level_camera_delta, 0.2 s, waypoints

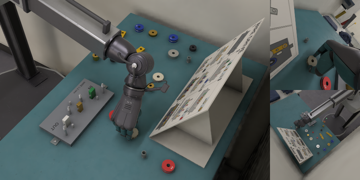R -7 875 543, 0 100 0, -37 0 -93, 16, tips 15 18 122, 16 65 123, 6 33 79, -8 29 71, -16 30 62. Base. Camera 890, 1 77 63, 100 -1 0

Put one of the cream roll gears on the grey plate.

R500499501500500500485t502520496i502483496m500499496r500499496l500500497 B500500500
